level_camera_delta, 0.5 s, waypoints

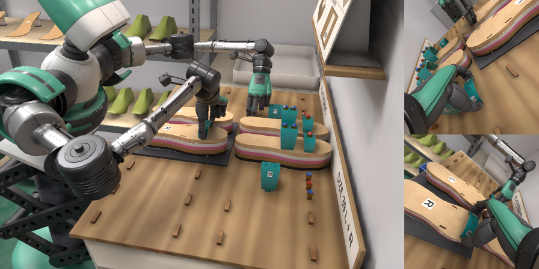R 13 490 866, -1 100 0, 24 0 97, 65, tips 15 6 125, 25 85 126, 7 86 125, -10 43 56, -22 41 51. L 174 547 1070, -1 100 1, 21 -1 98, 65, tips 15 -7 125, 23 -86 126, 6 -86 125, -10 -40 61, -21 -40 55. Base. Camera 581, 0 51 86, 100 0 0

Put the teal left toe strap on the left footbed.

R500507500500500500486t502529496i499485499m499486497r500500500l501499501 L500500500500500500485t502472497i499516499m500515497r500499495l500499497 B500500500
